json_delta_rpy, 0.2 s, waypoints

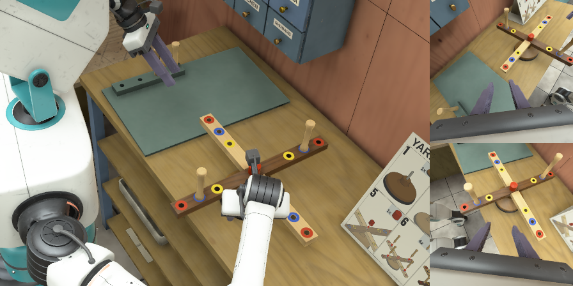R 455 -135 966, 17 43 -89, 93 -37 0, 62. L 426 307 1016, 47 -28 -84, -52 -86 -1, 44. Base. Camera 49 -795 2002, 29 62 -73, 93 -36 7

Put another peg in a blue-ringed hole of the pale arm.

{"right": {"position": {"x": 38.3, "y": -14.8, "z": -0.9}, "rotation": {"roll": -0.7, "pitch": -0.1, "yaw": 9.0}}, "left": {"position": {"x": 5.7, "y": 48.0, "z": 8.0}, "rotation": {"roll": 0.0, "pitch": 0.0, "yaw": 9.5}}, "base": {"forward": 0.2, "left": -0.1, "turn_left": 0.0}}
